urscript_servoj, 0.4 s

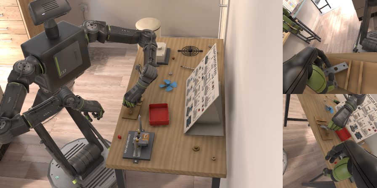R joints 69 58 -72 134 78 -60 6, 341 -104 971, 0 0 -100, 37 93 0, 20, tips 15 29 125, 24 65 125, 6 64 125, -10 40 66, -21 39 60. L joints 65 47 -75 103 106 -72 -66, 387 124 897, 0 0 -100, 41 91 0, 9, tips 18 -28 106, 19 -59 108, 6 -45 62, -10 -43 56, -22 -42 51. Torso joints 436. Base. Camera 1368 -888 2193, -51 56 -65, 78 62 -7
servoj([1.1995, 1.0208, -1.2629, 2.3377, 1.3647, -1.0509, 0.0982]) # right
rq_move(201) # right
set_thumb([0.015, 0.029, 0.125]) # right
set_index([0.024, 0.065, 0.125]) # right
set_middle([0.006, 0.064, 0.125]) # right
set_ring([-0.010, 0.040, 0.066]) # right
set_little([-0.021, 0.039, 0.060]) # right
servoj([1.1282, 0.8185, -1.3117, 1.7894, 1.8477, -1.2634, -1.1557]) # left
rq_move(232) # left
set_thumb([0.018, -0.028, 0.106]) # left
set_index([0.019, -0.059, 0.108]) # left
set_middle([0.006, -0.045, 0.062]) # left
set_ring([-0.010, -0.043, 0.056]) # left
set_little([-0.022, -0.042, 0.051]) # left
set_torso([0.436])
set_base([0.000, 0.000, 0.0000])

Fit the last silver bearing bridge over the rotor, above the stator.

rq_move(200) # right
set_thumb([0.015, 0.030, 0.125]) # right
set_index([0.024, 0.066, 0.125]) # right
set_middle([0.006, 0.065, 0.125]) # right
set_ring([-0.010, 0.041, 0.066]) # right
set_little([-0.021, 0.040, 0.060]) # right
servoj([1.1405, 0.7844, -1.3137, 1.7578, 1.8808, -1.3779, -1.3043]) # left
rq_move(255) # left
set_thumb([0.016, -0.030, 0.104]) # left
set_index([0.019, -0.054, 0.105]) # left
set_ring([-0.010, -0.042, 0.056]) # left
set_little([-0.021, -0.042, 0.051]) # left
set_base([0.000, 0.000, 0.0001])
